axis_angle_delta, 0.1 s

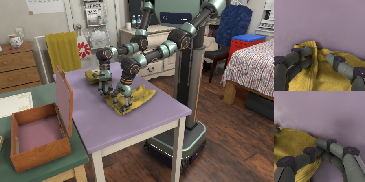R 634 -113 34, 31 30 -90, 11 -95 -28, 0, tips 0 -2 141, 12 2 143, -12 6 145. L 660 24 27, 17 -23 -96, 10 -96 25, 25, tips 0 22 145, 12 -21 146, -12 -21 146. Base. Camera 1228 676 563, -65 -60 -46, -67 74 -3

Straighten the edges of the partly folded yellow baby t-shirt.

right position: 0.0 0.4 0.6; rotation: -0.29 0.91 0.29 1.7; thumb: 0.0 1.7 -1.0; index: 0.0 -1.2 -0.7; middle: 0.0 -1.8 -0.9
left position: 0.0 0.2 0.1; rotation: -0.98 -0.18 0.00 2.5; gripper: 0.9; thumb: 0.0 -1.2 -0.4; index: 0.0 0.9 -0.3; middle: 0.0 0.9 -0.3
base: 0.0 0.0 0.0
